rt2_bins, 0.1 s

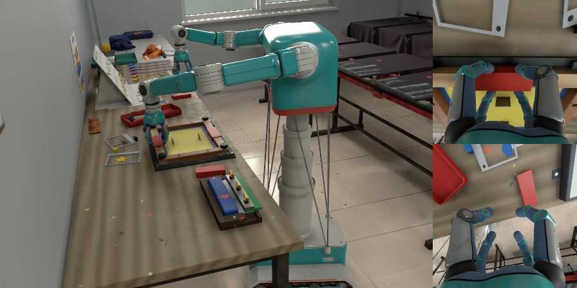R 527 -364 142, 0 0 -100, -73 -68 1, 53, tips 0 -34 123, 33 0 124, 0 33 123, -33 0 123. L 581 212 36, 1 1 -100, 88 -48 0, 51, tips 0 32 122, 33 0 122, 0 -33 123, -33 0 122. Base. Camera 263 1674 672, 5 -91 -41, -100 -3 -6

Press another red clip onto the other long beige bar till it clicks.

0 129 125 126 128 128 132 90 128 128 128 128 128 128 128 128 128 128 128 128 128 128 130 128 128 128 148 128 129 128 129 128 128 128 127 128 127 128 128 128 128 128
